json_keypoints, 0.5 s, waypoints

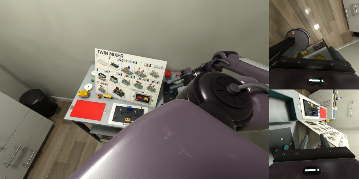R 225 -482 159, 57 62 -53, 45 30 84, 42. L 338 300 193, 0 1 -100, 100 0 0, 110. Base. Head -46 56. Camera 102 -53 687, 39 -41 -83, -72 -69 0
{"right": {"points": [155.8, -556.5, 222.2, 210.9, -491.0, 132.4, 238.7, -472.3, 184.6]}, "left": {"points": [338.5, 299.2, 313.0, 403.4, 299.8, 193.0, 273.4, 299.9, 193.0]}, "base": [0.0, 0.0, 0.000], "head": [-0.807, 0.969]}

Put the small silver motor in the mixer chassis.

{"right": {"points": [156.1, -556.1, 222.0, 199.7, -465.7, 149.4, 250.2, -496.8, 167.5]}, "left": {"points": [338.3, 299.2, 313.0, 403.3, 299.7, 193.0, 273.3, 299.8, 193.0]}, "head": [-0.804, 0.969]}
